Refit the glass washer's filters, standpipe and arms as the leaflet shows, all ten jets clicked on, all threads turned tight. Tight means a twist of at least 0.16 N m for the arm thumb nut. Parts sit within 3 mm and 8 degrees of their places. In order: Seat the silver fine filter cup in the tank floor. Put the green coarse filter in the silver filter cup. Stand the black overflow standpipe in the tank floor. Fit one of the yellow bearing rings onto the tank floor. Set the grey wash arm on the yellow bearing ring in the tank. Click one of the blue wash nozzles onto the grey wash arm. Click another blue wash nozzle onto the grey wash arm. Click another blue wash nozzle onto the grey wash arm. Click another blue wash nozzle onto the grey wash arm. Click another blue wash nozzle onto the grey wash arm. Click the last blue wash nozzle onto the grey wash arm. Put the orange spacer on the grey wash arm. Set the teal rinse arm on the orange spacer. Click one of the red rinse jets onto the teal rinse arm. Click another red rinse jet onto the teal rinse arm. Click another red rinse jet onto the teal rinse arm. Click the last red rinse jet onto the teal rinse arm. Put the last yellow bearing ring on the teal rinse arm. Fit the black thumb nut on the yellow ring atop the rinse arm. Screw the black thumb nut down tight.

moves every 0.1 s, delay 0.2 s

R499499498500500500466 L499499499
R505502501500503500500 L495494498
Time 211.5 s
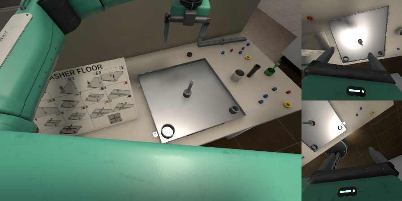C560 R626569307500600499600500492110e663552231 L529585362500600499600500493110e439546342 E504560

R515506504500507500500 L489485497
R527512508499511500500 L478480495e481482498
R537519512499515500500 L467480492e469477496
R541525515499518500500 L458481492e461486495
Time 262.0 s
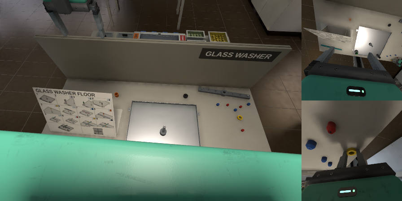C560 R632711250455586477544499410029e660579224 L447571351500600499600500493110e366536310 E504560

R471479521500493500500
R463482527500492500500
R459485530500492500500
R459487531500492500500
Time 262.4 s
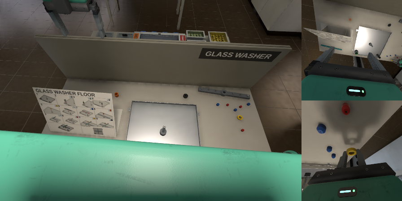C560 R625703256456586474550500413029e661574226 L447571351500600499600500493110e366536310 E504560

R460489532500492501500
R460489532500492501500
R461490533500492500500
R461490534501491500500
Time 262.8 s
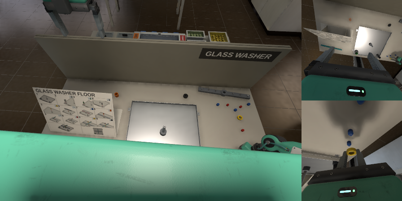C560 R608698270460586469561500420029e659583230 L447571351500600499600500493110e366536310 E504560

R463490536501491500500
R464490537500492500500
R465489537500492500500
R465487536500492500500
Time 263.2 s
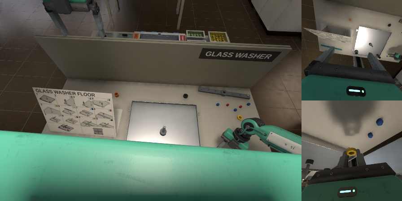C560 R589693287465586464572500430029e651601241 L447571351500600499600500493110e366536310 E504560

R462486531500492500500
R458485525501491500500
R454484520501491500500
R452485517500492500500
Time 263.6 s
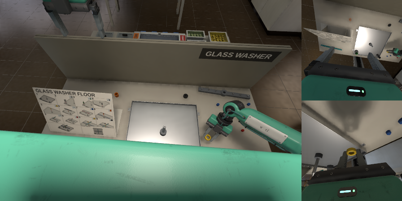C560 R575689301469586460579500439029e644610252 L447571350500600499600500493110e366536309 E504560

R452485515500492500500
R452486513500491500500
R451486513500491500500
R451486513500492500500
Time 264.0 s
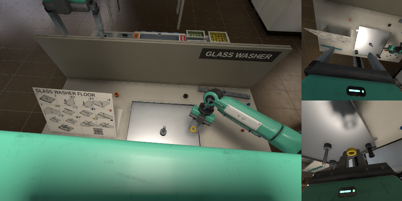C560 R554682309475586456586500450029e632619267 L447571350500600499600500493110e367536309 E504560

R452488512500492500500e459512532
R455489511501492500500e459510529
R464493507501494500500
R475497505500496501500
